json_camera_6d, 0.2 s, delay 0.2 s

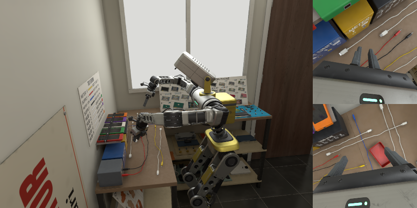R -92 -12 1610, -38 86 34, 7 -34 94, 110. L -136 235 1279, -30 73 61, 68 -29 68, 21. Base. Camera 740, -6 -94 -34
{"right": {"position": [-0.092, -0.012, 1.610], "rotation": [-0.923, -0.377, -0.069, 0.070, -0.343, 0.937], "gripper": 0.110}, "left": {"position": [-0.136, 0.235, 1.279], "rotation": [-0.673, -0.615, 0.412, 0.678, -0.289, 0.676], "gripper": 0.021}, "base": [0.000, 0.000, 0.000]}

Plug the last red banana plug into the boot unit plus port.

{"right": {"position": [-0.092, -0.012, 1.610], "rotation": [-0.923, -0.378, -0.069, 0.070, -0.342, 0.937], "gripper": 0.110}, "left": {"position": [-0.130, 0.204, 1.357], "rotation": [-0.472, -0.688, 0.552, 0.860, -0.223, 0.458], "gripper": 0.021}, "base": [0.000, 0.000, 0.000]}
